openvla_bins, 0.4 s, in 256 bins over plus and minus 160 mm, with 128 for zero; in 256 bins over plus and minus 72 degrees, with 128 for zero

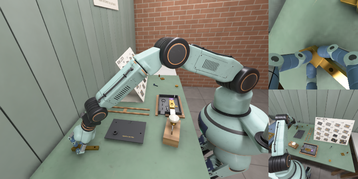R -266 268 572, -48 76 44, 88 43 21, 16, tips 0 -10 143, 18 6 146, -18 6 145. Base. Camera 524, -6 -87 -49

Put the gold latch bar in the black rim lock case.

130 128 127 128 129 129 0 128 128 128 128 128 128 128 128 128 128 128 128
